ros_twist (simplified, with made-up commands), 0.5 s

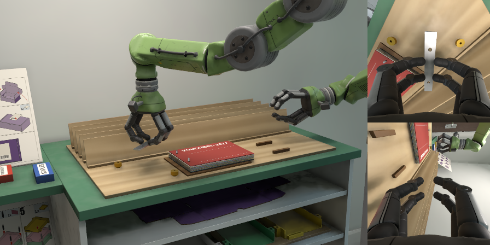R 445 -37 931, 26 94 -21, 1 22 98, 19, tips 18 -17 147, 18 17 147, -18 17 147, -18 -18 147. L 440 395 894, 1 0 -100, 77 64 1, 13, tips 18 16 130, 18 -14 130, -18 -14 130, -18 15 131. Base. Camera -649 799 1257, 88 -41 -25, -43 -90 -3

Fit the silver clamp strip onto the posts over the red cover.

right_twist: {linear: {x: 0.000, y: 0.000, z: 0.000}, angular: {x: 0.00, y: 0.00, z: 0.00}}
right_gripper: {position: 0.019}
right_thumb: {thumb_x: 0.000, thumb_y: 0.000, thumb_z: 0.000}
right_index: {index_x: 0.000, index_y: 0.000, index_z: 0.000}
right_middle: {middle_x: 0.000, middle_y: 0.000, middle_z: 0.000}
right_ring: {ring_x: 0.000, ring_y: 0.000, ring_z: 0.000}
left_twist: {linear: {x: -0.036, y: -0.052, z: 0.006}, angular: {x: 0.00, y: 0.01, z: 0.70}}
left_gripper: {position: 0.000}
left_thumb: {thumb_x: 0.000, thumb_y: 0.000, thumb_z: 0.000}
left_index: {index_x: 0.000, index_y: 0.000, index_z: 0.000}
left_middle: {middle_x: 0.000, middle_y: 0.000, middle_z: 0.000}
left_ring: {ring_x: 0.000, ring_y: 0.000, ring_z: 0.000}
cmd_vel: {linear: {x: 0.000, y: 0.000}, angular: {z: 0.000}}
